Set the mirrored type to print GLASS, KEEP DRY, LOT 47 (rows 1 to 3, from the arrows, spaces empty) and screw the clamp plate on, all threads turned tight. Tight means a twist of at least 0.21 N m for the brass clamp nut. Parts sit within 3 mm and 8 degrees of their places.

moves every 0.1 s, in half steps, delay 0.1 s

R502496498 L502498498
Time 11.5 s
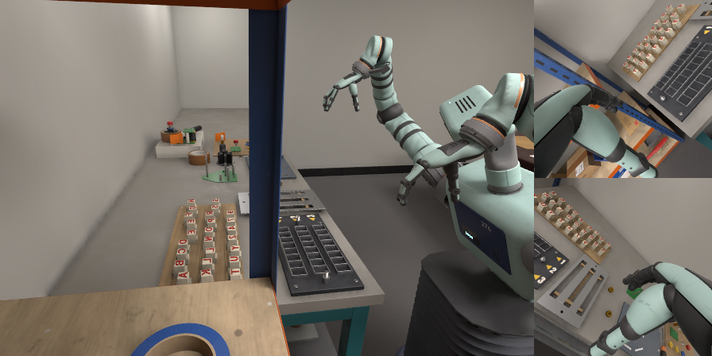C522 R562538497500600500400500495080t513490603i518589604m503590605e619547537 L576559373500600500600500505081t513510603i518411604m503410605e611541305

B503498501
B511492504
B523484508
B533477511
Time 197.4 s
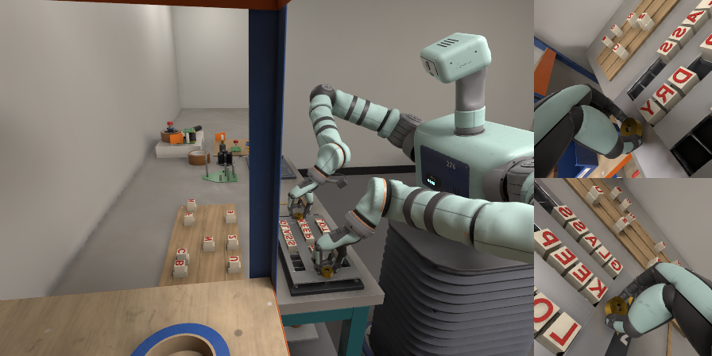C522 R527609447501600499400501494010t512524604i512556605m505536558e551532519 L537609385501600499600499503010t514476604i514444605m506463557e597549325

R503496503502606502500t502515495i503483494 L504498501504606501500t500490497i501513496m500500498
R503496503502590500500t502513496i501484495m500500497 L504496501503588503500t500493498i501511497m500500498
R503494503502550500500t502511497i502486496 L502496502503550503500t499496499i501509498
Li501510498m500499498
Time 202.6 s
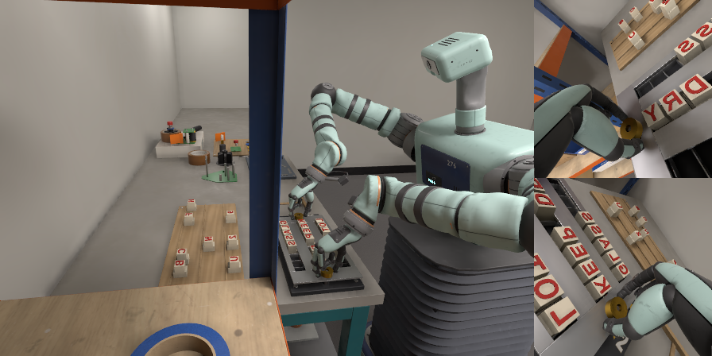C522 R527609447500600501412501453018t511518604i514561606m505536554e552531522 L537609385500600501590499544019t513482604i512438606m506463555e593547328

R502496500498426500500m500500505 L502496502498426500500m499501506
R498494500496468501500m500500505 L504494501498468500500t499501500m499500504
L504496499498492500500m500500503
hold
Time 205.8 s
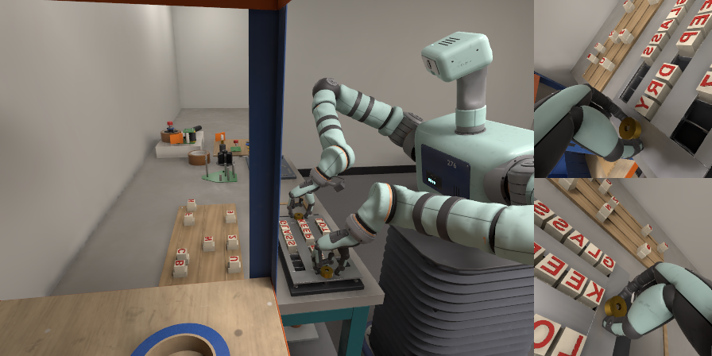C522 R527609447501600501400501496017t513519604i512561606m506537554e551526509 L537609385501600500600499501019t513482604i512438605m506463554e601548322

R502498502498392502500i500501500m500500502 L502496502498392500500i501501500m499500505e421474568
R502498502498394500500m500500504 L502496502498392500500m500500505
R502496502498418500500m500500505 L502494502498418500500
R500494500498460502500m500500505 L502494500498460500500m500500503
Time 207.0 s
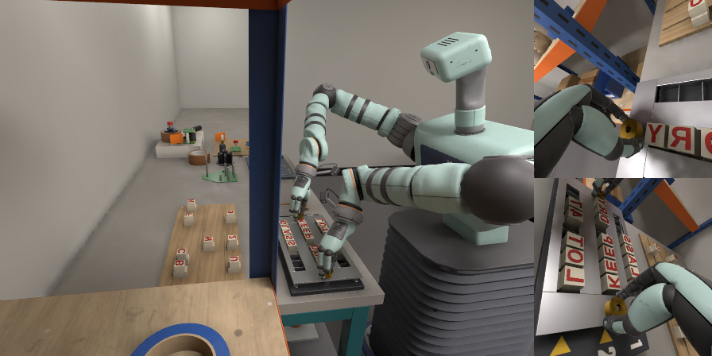C522 R527609447500600500448500415014t513521605i513558606m506537562e555532531 L537609385500600500556500583014t513479604i513442606m505463562e581540342

R504498501500570500500t501505498i501493498m500500497 L502498500500568500500t502480494i503522492m500500498
R502496498500594500500t500505499i501492498 L504498499500592500500t503469486i505532484m500500497
R502496498500606502500t501508498i502487496m500500497 L504498499500606500500t503472488i505529487
R502496500500612502500t502516495i503480493m500500497 L504498501502612500500t502474490i504528488m500500497
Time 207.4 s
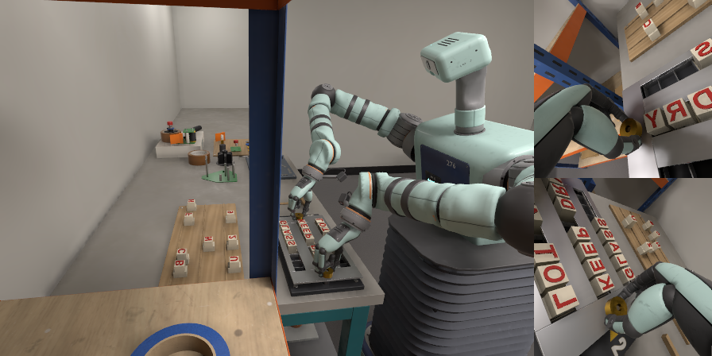C522 R527609447501600500412501453012t512522604i513557605m506537559e553532527 L537609385501600500590499544010t514476604i514444605m505463560e588545332

R502496500502614502500t503522492i504476490 L504496501502614500500t502476491i504527489m500500497
R502494500502612502500t503524491i504474489m500500497 L504496501502612500500t501479492i504524491
R503494503502606502500 L504498499502606500500t500484494i503520493m500500497
R503494503502590500500t506527489i501472487m500500498 L502496500503590503500t500489497i503515496
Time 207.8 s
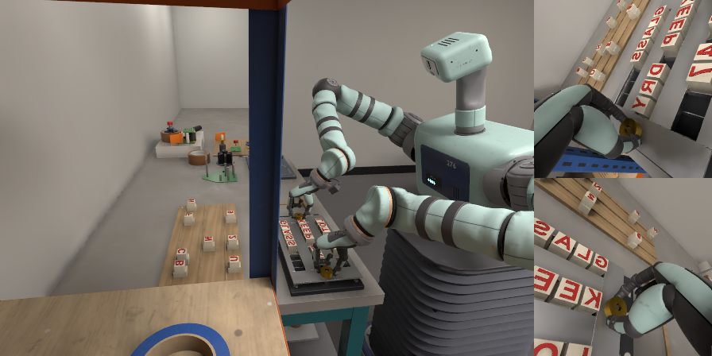C522 R527609447501600499406501534010t510524604i516555605m506537556e551526505 L537609385501600499593498462010t514476604i512443605m505463557e603549321

R504494501502550500500t506526489i502474488m500500498 L502496500503550503500t499494498i502512497m500500498e505498497
Rt505523491i502476490 Lt499495499i502510498m500500498
R503494503500502502500t505520493i502478492m500501498 L503496503500502500500i501511497m500500498
Rt504515495i499483494 Lt498493498i501512497
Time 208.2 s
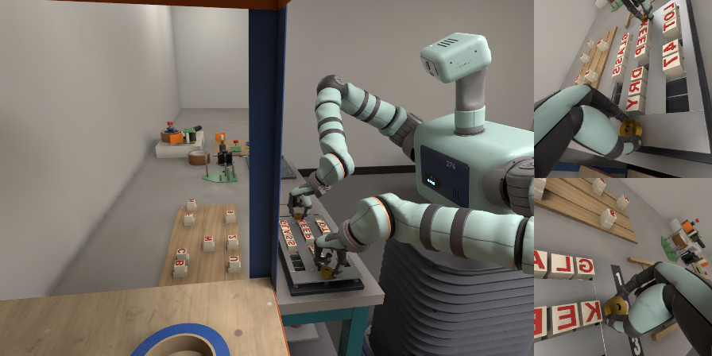C522 R527609447500600500421500562010t512524604i519555605m506537554e553523493 L537609385500600500576500435012t514477604i513443605m505463555e606548319

Rt505517495i497482493 Lt499491498i502513497m500499498
R504496501500502500500t503511497i502487496 L504496501500502500500t500494499i502509498m500499499
R503494503500508500500t499503499i503496499e505492487 L504496501500508500500t500499500i501502500m500500501
R504494501500500500500t498500500i504500500m500499501 L504498501500498498500t500501500i500499500
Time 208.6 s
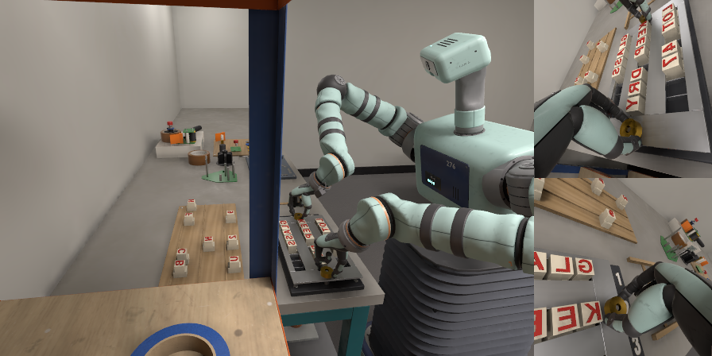C522 R527609447500600500422500563011t514523604i514556605m506538553e553523493 L537609385499600500575501434012t513477604i513443606m505462553e606548319

R502496498500458500500t498499500i503501500 L504498499498458498500t500502500i500498500
R502498500500418500500t498498500i502501500 L504500501498418498500t500503500i500498500
R501498504500398500500t499497500i501501500 L501498504498398500500t500504500i500499499
R502498502498392500500 L499496504498392502500i500499499
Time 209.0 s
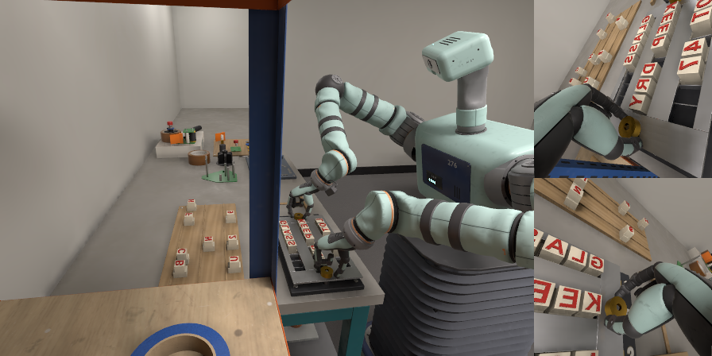C522 R527609447500600500404500528014t512521604i517559606m506537553e552523500 L538610385502600500595499468016t513479604i513439606m505463554e605547320

R502498502498390500500 L500496502500390502500
R502496502500390500500t500497500i498501500m500500503 L500494502500390502500m500500501
R503496503500392500500t501498500i497501500m500500505 L502494502498392500500t500501500m500501504e419472576
R503498503498398500500i497501500e517508553 L502496502498398500500i500501500m500500505
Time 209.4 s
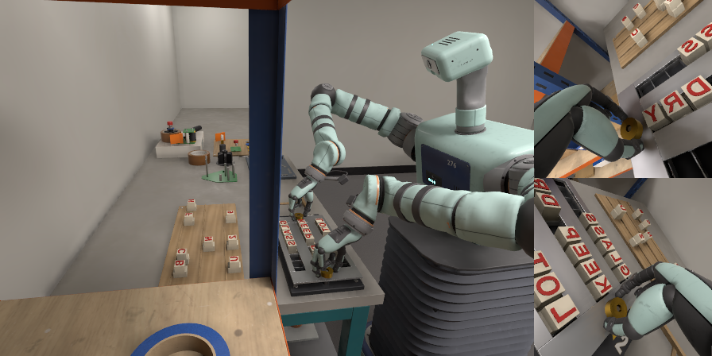C522 R527609447501600502414501449017t512519604i517560606m506537555e552532523 L537609385500600501588499548019t513482604i513438605m505463555e592547329

R500496502496434501500i497501500m499500505 L502496502498434502500m500500505
Rm499500504 L504494501498474500500m500500504
L504496499m500500503
Rm500500502
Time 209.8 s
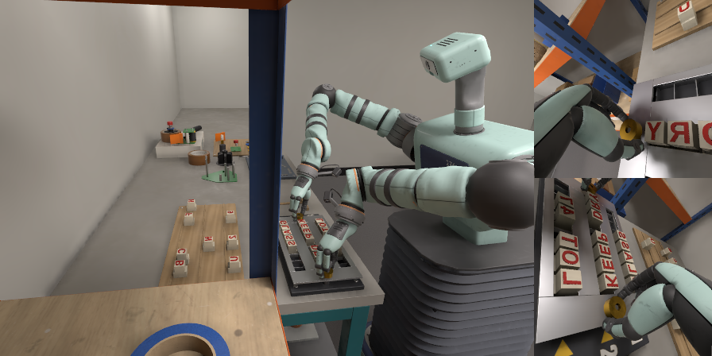C522 R527609447500600500440500420018t512518604i513561606m505537561e555532531 L537609385500600500562500578018t513482604i513439605m505464561e583541340

R502498498500498500500t500501501i499497500 Lt500499500i500501500
R502498500500494500500t500504501i499494500 L502498500500494500500t500496500i500504500m500500501
R502498500500488500500i500495500 L502498500500488500500
R502496500500484500500t500503499i500496499 L502496500500484500500t500496500
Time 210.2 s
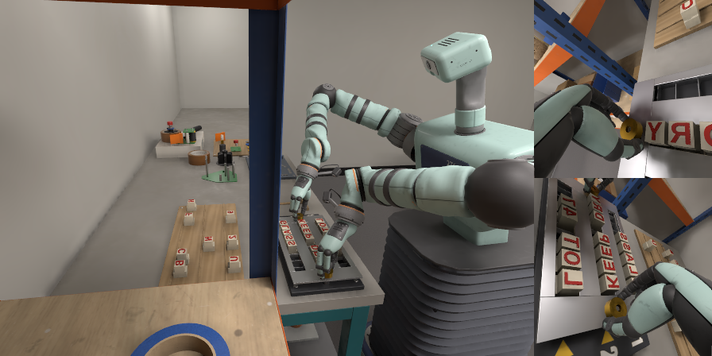C522 R527609447500600500443500418015t512519605i512558606m505536562e555533531 L537609385500600500560500580016t513480604i513441605m505463562e582540340

R502496500500488500500t501512497i502487497m500500499 L502496500500488500500t500499500
R504498501500524498500t500503500i500498500m500500501 L504498501500524500500t501485496i502514496m500500499
R504498501500564498500t500505499i501495499 L504498501500564500500t503472489i504528489m500500497
R502496498502588500500t501511497i502487496m500500498e482522471 L504498499500586500500t504465483i506535482
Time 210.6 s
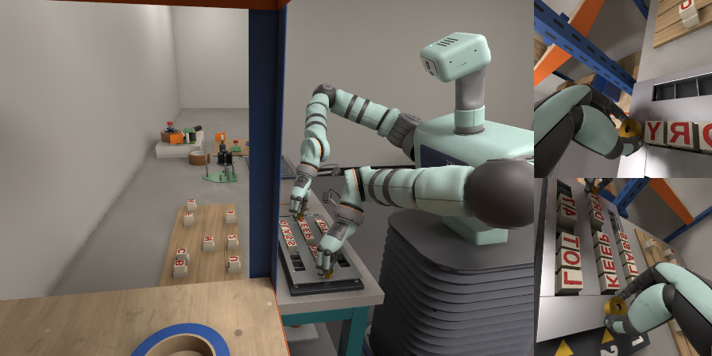C522 R527609447501600500436501423012t512522604i513557606m505536562e555532531 L537609385501600500567500574011t513477604i513443605m505464562e582540340

R502496498502602502500t502514496i502483495 L502498498502602500500t503468484i505533483m500500497
R502498500500610502500t503511497i502486496e478482407 L502496498502612500500t503468485m500500497
R502496498500614502500i501487496m500500497 L504496499502614500500t502471487i505529486
R502496500502612502500t502509498i501488497e500448373 L504498501502612500500t502475490i504526489m500500497
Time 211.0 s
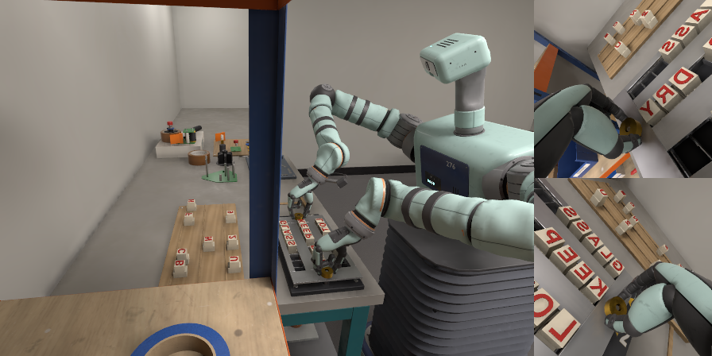C522 R527609447501600499401501490011t512523604i513556605m505537560e551532520 L537609385501600500600499507009t514475604i514444605m505463558e596548325

R504496501502606500500i501489497m500500497 L504498501502606500500t501480493i503522492
R504496501502596500500m500500497 L502496500502594502500t501484495i503518495m500500497
R504496501502560500500t502509498i502490497 L502496500503558503500t500488497i503515496
Rt501507498i501491498m500500498 L502496502t500490497i501513496m500500498
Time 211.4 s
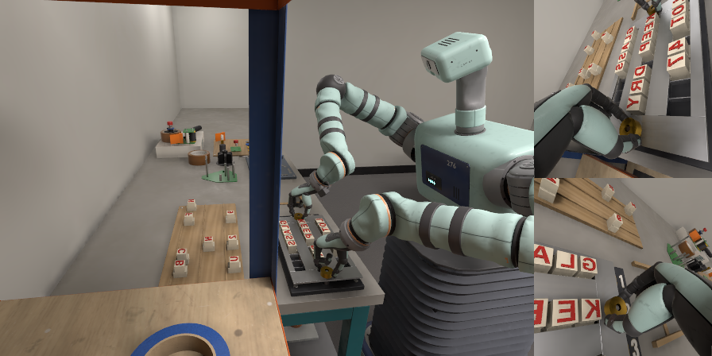C522 R527609447500600500419501559011t512523604i512557605m505537556e553523496 L537609385500600499579500438010t514476604i514443605m505463555e605549320

Rm500500498 Lt499491498i500512497m500499498
Lt500491498i501511497
Rt502508498i502489497m500501498 L502496500500500500500t500488496i502514496
hold
R502496502500504500500t501504499i501494499 L504496501500504500500t500494498i500507498
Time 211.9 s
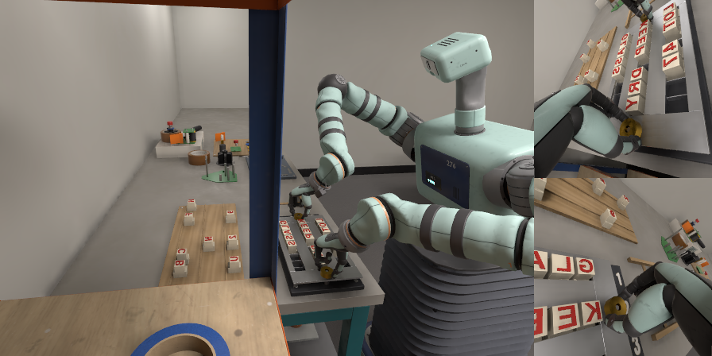C522 R527609447500600500421500562011t513523604i512557606m505537554e553522493 L537609385500600500576500435011t513476604i513443605m505462553e606549319

R502496500500510502500t499500500i499500500m500499501 L504496501500510500500t500501500i499500500
R502496500500490502500t499499500i499501500 L504498501498490500500i500499500
R504496501500446500500t500499500i499502500 L504498501498446498500t500502500i501499500
R503496503500414498500t500498500i500502500 L503498503498414498500t500503500i501499500
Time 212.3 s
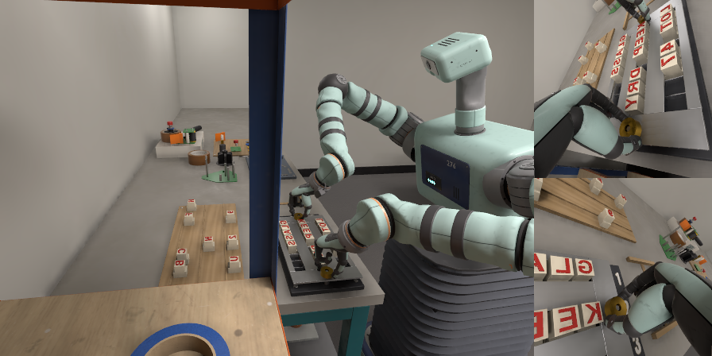C522 R527609447500600500421500561013t512522604i512558606m505537554e553522493 L537609385500600500577500436013t513477604i512441605m505462553e606549319

R502498502498400500500t500497500i500502500 L501496504500400502500t500504501i500499500
R502498502498396500500i501502500e495540612 L499496504500392502500t500503500e445496533
R502498502500394500500 L500496502500392500500
R502498502498394500500t501498500m500500504 L500496502498394500500t500502500m500501503
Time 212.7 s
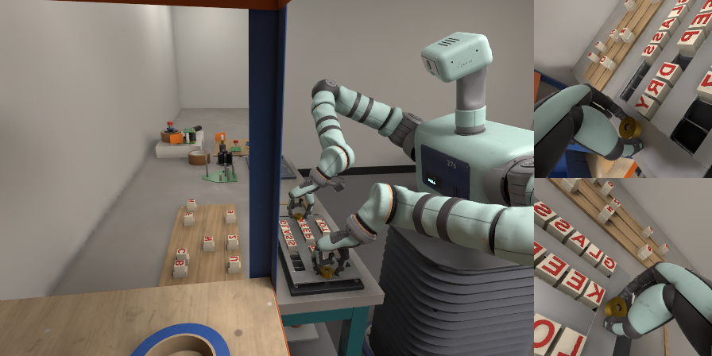C522 R527609447501600500400501494016t512520604i512561606m505536554e551528513 L537610385501600500600499502017t513480604i513438605m505462553e599548323

R502498502498394500500m500500505e517526578 L502496502498392500500m500501506
R502496502498410500500m500500505 L502496502498408502500m500502506
R500496500498450502500i500499499m500500505 L502496500498450502500m500500505
Lm500500504
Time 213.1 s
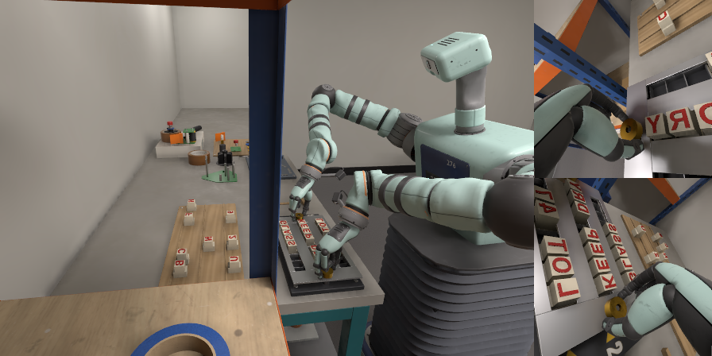C522 R527609447500600501431501428018t513518604i513562606m505536558e554533530 L537609385500600501571500570018t513482604i513438605m505464558e585543336

Lm500499503
hold
R504496501500498498500t500504500i500497500 L504496501498498498500t500496500i500505500m500500502
R504498501500492498500 L503496503498492500500t500495500m500500501
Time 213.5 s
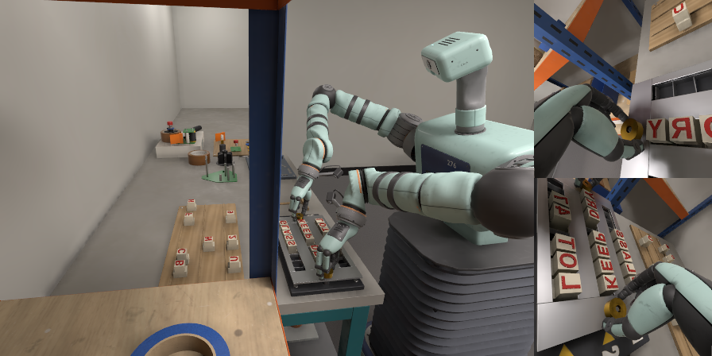C522 R527609447500600500436500423018t513518604i513561605m505536562e555533531 L537609385500600500567500575019t513482604i513438605m505463561e583542338

R502498500500486500500i500497500 L502498502500486500500i500506500
R502496500500484500500t500503500i500497500 L502498500500484500500t500493498i501508498
R502496500500502500500t500503500i500497500 L502496500500502500500t501483495i502518494m500500498
R502498500500546500500t501518495i502482495m500500499 L502498500502546500500t503475491i504525490m500500497
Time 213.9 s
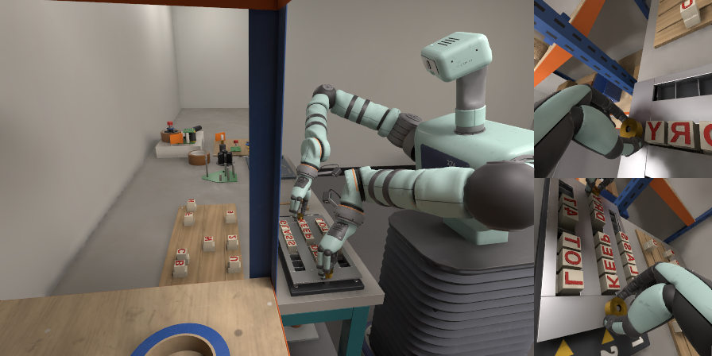C522 R527609447500600501443501418013t513521604i513558605m505536562e555533531 L537609385500600500560500580013t513478604i513443606m505464562e582541341

R502498498500582500500t503531487i505470487m500500497e483520476 L504498501502582500500t503477492i504523491
R502496498500600502500t504534484i506467483 L504496499500598500500t503477492i504523491m500500497
R502496500500606502500t505532485i506469485m500500497e479482413 L504496501500604500500t502479493m500500497
R502496500500606502500t504529488i505472488m500500497 L504498501502608500500t502480493i501521492
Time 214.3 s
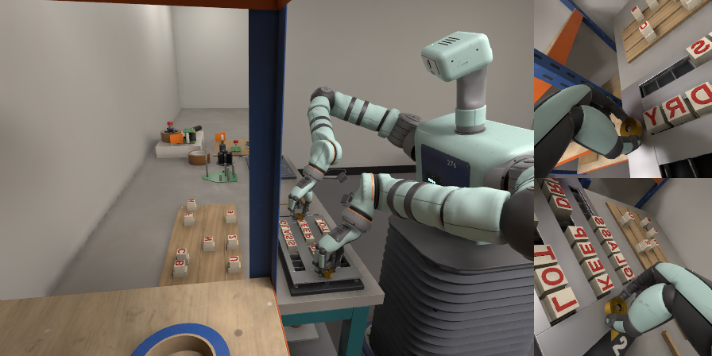C522 R527609447501600500410501457009t512524604i513556605m505536559e552534526 L537609385501600500591499541010t513476604i515444605m506464559e591547329

R502496500502606500500t504525490i504476490 L504498501502608500500t501483495i503519494m500500497
R502496500502606500500t503520493i503480493m500500497e508452375 L504498501502606498500t501486496i503516495
R502496502502596500500t503514496i501486496 L504498501502596500500t500489497i502514496m500500497
R502494502502560502500t505512497i499488497m500500497 L502496500503558503500t500492498i502513497
